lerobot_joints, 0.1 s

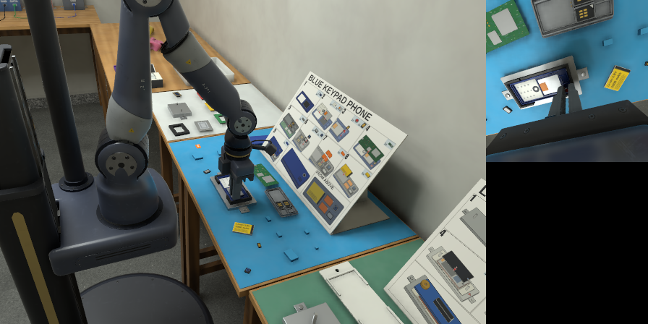R joints 12 18 123 0 39 -12, 326 -56 835, 0 0 -100, 0 -100 0, 9. Torso joints 426. Base. Camera -4 -788 1460, 36 76 -55, 92 -39 7
{"j1.pos": 12.0, "j2.pos": 17.5, "j3.pos": 123.0, "j4.pos": -0.1, "j5.pos": 39.5, "j6.pos": -12.2, "grip.pos": 8, "t1.pos": 425.9, "forward.pos": 0.0, "left.pos": 0.0, "turn_left.pos": 0.0}

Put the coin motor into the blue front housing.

{"j1.pos": 11.9, "j2.pos": 17.8, "j3.pos": 123.0, "j4.pos": -0.1, "j5.pos": 39.2, "j6.pos": -12.1, "grip.pos": 6, "t1.pos": 425.9, "forward.pos": 0.1, "left.pos": -0.2, "turn_left.pos": 0.0}
